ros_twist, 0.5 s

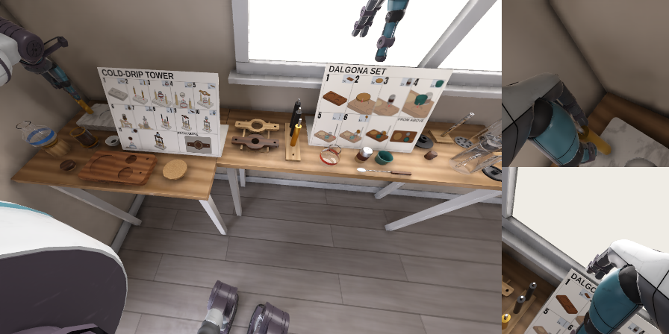R 781 -78 383, -1 1 -100, 94 34 0, 119, tips 21 -14 152, 30 130 154, 6 130 155. L 562 964 134, 2 -1 -100, -21 -98 0, 15, tips 21 -33 153, 23 -82 154, 9 -54 83. Base. Camera 220 25 553, 52 19 -83, 35 -94 0

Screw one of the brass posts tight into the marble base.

right_twist: {linear: {x: 0.000, y: 0.000, z: 0.000}, angular: {x: 0.00, y: 0.00, z: 0.00}}
right_gripper: {position: 0.119}
right_thumb: {thumb_x: 0.000, thumb_y: 0.000, thumb_z: 0.000}
right_index: {index_x: 0.000, index_y: 0.000, index_z: 0.000}
right_middle: {middle_x: 0.000, middle_y: 0.000, middle_z: 0.000}
left_twist: {linear: {x: -0.003, y: -0.006, z: -0.003}, angular: {x: -0.01, y: 0.00, z: 1.52}}
left_gripper: {position: 0.016}
left_thumb: {thumb_x: 0.000, thumb_y: 0.000, thumb_z: 0.000}
left_index: {index_x: 0.000, index_y: -0.001, index_z: 0.002}
left_middle: {middle_x: -0.002, middle_y: 0.001, middle_z: 0.011}
cmd_vel: {linear: {x: 0.000, y: 0.000}, angular: {z: 0.000}}
